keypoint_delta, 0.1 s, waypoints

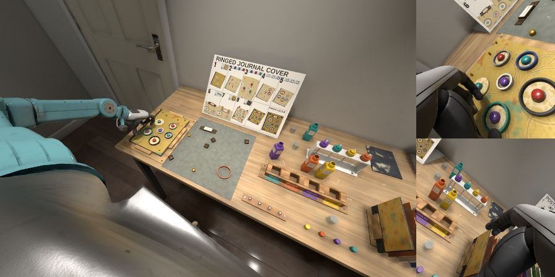R 446 369 40, 0 100 0, 56 0 83, 96, tips 15 -12 123, 21 106 124, 4 106 125. L -298 558 509, 0 100 0, -60 0 -80, 34, tips 15 -13 109, 15 -81 110, 6 -43 74. Base. Head 34 51. Camera 599, 0 78 63, 100 0 0

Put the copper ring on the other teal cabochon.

R500500500501501501500500501 L500478501497499494503499501t501499501i500499501m500500499 B500500500 E497500
